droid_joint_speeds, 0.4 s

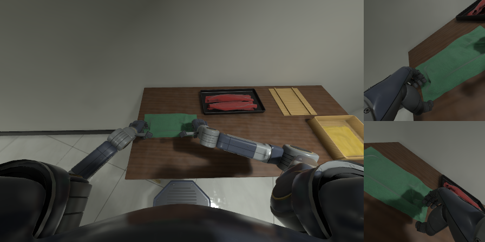R joints 50 47 -114 107 3 -68 79, 436 -72 42, 8 8 -99, 100 3 8, 49, tips 15 15 124, 21 79 125, 4 79 126, -13 79 122, -27 81 109. L joints 92 44 -120 112 11 -52 48, 428 215 41, 8 -8 -99, -100 -3 -8, 49, tips 15 -15 124, 21 -79 125, 4 -79 125, -13 -79 122, -28 -81 109. Torso joints 646. Base. Head 0 57. Camera 102 1 673, 54 0 -84, 0 -100 0

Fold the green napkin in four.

[-0.01, 0.12, 0.12, 0.20, 0.19, -0.17, -0.06, 0.47, 0.000, -0.003, 0.000, 0.000, 0.000, 0.000, 0.000, 0.003, 0.000, 0.000, 0.003, 0.000, 0.000, 0.003, 0.000, -0.05, 0.12, 0.17, 0.19, 0.21, -0.20, -0.05, 0.47, 0.000, 0.003, 0.000, 0.000, -0.004, 0.000, 0.000, -0.004, 0.000, 0.000, 0.000, 0.000, 0.000, -0.003, 0.000, -0.002, 0.000, 0.000, 0.000, 0.00, 0.00]
